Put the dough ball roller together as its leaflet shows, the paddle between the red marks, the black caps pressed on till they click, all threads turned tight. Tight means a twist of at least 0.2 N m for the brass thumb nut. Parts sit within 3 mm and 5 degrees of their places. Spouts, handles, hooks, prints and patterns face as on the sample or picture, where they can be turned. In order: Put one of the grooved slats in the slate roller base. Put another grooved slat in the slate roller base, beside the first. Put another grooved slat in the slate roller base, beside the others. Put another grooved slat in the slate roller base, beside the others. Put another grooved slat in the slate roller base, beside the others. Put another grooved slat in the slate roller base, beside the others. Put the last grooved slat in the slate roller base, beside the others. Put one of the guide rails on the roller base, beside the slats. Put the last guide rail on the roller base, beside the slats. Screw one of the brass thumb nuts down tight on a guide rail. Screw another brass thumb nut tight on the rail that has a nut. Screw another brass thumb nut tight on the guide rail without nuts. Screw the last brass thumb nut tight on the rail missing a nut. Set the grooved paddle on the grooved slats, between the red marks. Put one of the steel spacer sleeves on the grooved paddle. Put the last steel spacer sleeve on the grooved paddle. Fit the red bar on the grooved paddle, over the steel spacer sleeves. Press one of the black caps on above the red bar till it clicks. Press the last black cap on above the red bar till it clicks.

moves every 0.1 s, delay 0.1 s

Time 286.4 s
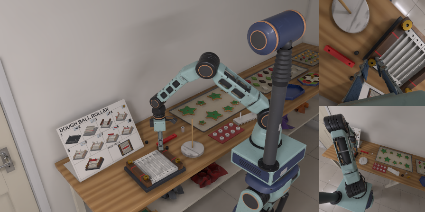C531 R485784609500600500492500400026e542654578

R499500500499557500500
R499500500499557500500
R499500500500556500500
R499500500500556500500e493508479
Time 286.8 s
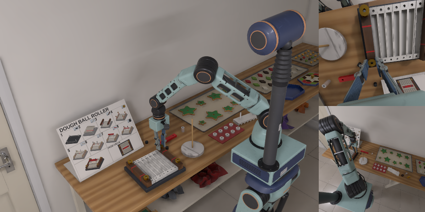C531 R485784609500600500420500440026e539656571

R499500500500556500500
R499500500500556500500
R499500500500557500500
R499500500500556500500
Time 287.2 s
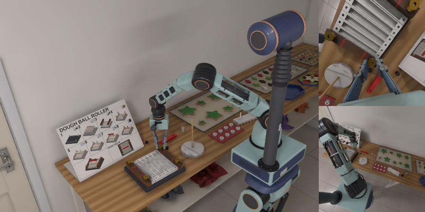C531 R485784609500600500402500520026e536660562

R499500500500557500500e493512482
R499500500500551500500
R499500500500543500500
R499500500500529501500
